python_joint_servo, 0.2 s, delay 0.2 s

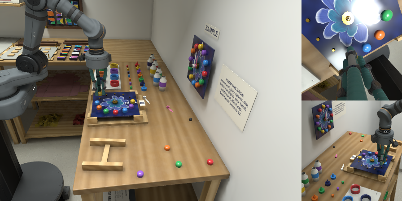R joints -33 44 11 116 -17 62 -37, 484 31 77, 1 0 -100, 16 -99 0, 22. Torso joints 643. Camera 551 -884 591, 18 83 -52, 98 -17 6
arm.servo_j([-0.582, 0.767, 0.189, 2.022, -0.292, 1.080, -0.641])
arm.gripper.move(0.022)
torso.move(0.643)

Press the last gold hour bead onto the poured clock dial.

arm.servo_j([-0.599, 0.775, 0.201, 2.057, -0.272, 1.027, -0.617])
arm.gripper.move(0.013)
